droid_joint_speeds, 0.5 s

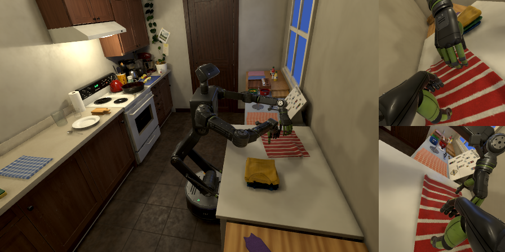R joints 76 35 -85 88 93 -53 -24, 518 -63 891, -1 0 -100, 32 95 0, 63, tips 15 8 124, 21 85 125, 4 87 125, -12 86 122, -28 88 109. L joints 73 17 -69 51 94 -66 -48, 613 50 894, -1 0 -100, -27 96 0, 56, tips 15 -13 124, 21 -83 125, 4 -84 126, -12 -84 121, -27 -86 109. Torso joints 412. Base. Camera 335 -1423 1795, -27 83 -49, 96 25 -11

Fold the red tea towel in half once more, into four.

[-0.05, -0.23, 0.00, -0.14, 0.26, -0.16, -0.61, 0.43, 0.000, 0.013, 0.000, 0.000, -0.009, 0.000, 0.000, 0.001, 0.000, 0.000, -0.004, 0.000, 0.000, -0.005, -0.001, -0.02, -0.23, 0.00, -0.29, 0.05, -0.05, -0.29, 0.40, 0.000, 0.010, 0.000, 0.000, -0.005, 0.000, 0.000, 0.003, 0.000, 0.000, 0.000, 0.000, 0.000, 0.000, 0.000, 0.001, 0.000, 0.000, 0.000]
